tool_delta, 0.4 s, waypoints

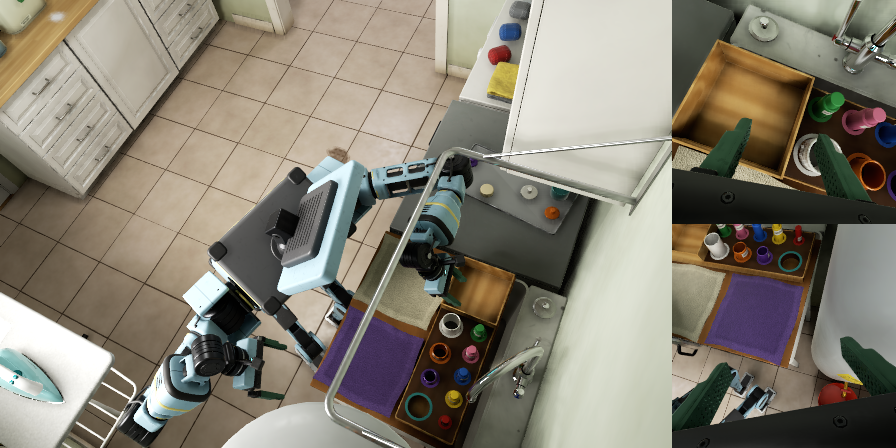R -344 1279 306, 58 82 0, 0 0 -100, 110. L 123 1428 547, 54 82 -19, -31 -1 -95, 64. Base. Camera 1596, -14 87 48, 99 16 0

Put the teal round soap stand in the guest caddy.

R500500500500500500500 L534361529507500492505
